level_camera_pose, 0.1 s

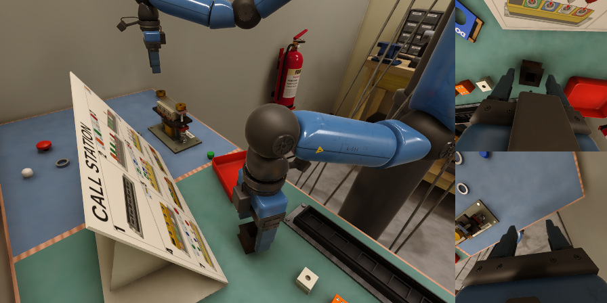R -252 282 880, 0 100 0, -36 0 93, 60. L 70 395 282, 0 100 0, -34 0 94, 68. Base. Camera 440, 3 60 80, 100 -5 0
R437571470500600500464500593060 L518599320500600500466500594068 B500500500

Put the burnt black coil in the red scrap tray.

L518603320500600500466500594068
